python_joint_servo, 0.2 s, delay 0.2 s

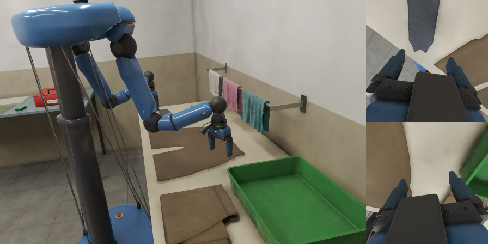R joints 61 10 103 3 -112 -55, 290 -568 122, 5 0 -100, -8 -100 -1, 94. L joints -4 13 102 0 -114 4, 499 185 132, 0 0 -100, 0 -100 0, 94. Torso joints 722. Base. Camera -590 -1251 702, 65 67 -36, 70 -71 -7
right.servo_j([1.059, 0.171, 1.801, 0.052, -1.950, -0.960])
right.gripper.move(0.094)
left.servo_j([-0.074, 0.219, 1.772, 0.000, -1.989, 0.074])
left.gripper.move(0.094)
torso.move(0.722)
base.move(0.000, 0.000, 0.000)

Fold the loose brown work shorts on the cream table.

right.servo_j([1.059, 0.176, 1.818, 0.052, -1.972, -0.959])
left.servo_j([-0.074, 0.225, 1.788, 0.000, -2.011, 0.074])
torso.move(0.680)
